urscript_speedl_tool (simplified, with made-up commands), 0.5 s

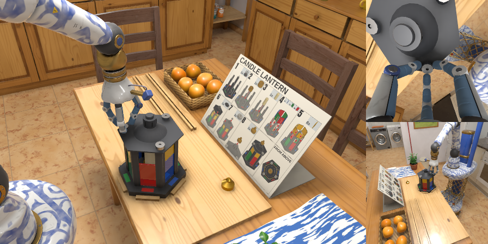R -152 552 701, 6 100 -1, -81 4 -59, 28, tips 0 -22 146, 19 11 147, -19 10 147. Base. Camera 763, 2 61 79, 100 -3 0

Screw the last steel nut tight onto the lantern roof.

speedl(in_tool([-0.002, 0.002, 0.014, -0.01, 0.00, 0.07]), a=5)
rq_move(244)
set_thumb([0.000, 0.023, -0.009])
set_index([-0.031, -0.018, -0.014])
set_middle([0.029, -0.017, -0.013])
set_base([0.000, 0.000, 0.000])
